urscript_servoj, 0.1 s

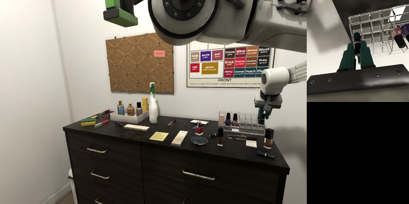R joints 70 81 -104 77 -103 45 -168, 907 -254 106, 50 0 -87, 0 100 0, 16. Torso joints 564. Base. Camera 16 -87 361, 88 43 -22, 43 -90 -5
servoj([1.2194, 1.4124, -1.8089, 1.3458, -1.7925, 0.7926, -2.9252])
rq_move(212)
set_torso([0.564])
set_base([0.000, 0.000, 0.0000])

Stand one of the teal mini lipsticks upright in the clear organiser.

servoj([1.2100, 1.3861, -1.8230, 1.3206, -1.8057, 0.7702, -2.9315])
rq_move(230)
set_base([0.000, 0.000, 0.0005])
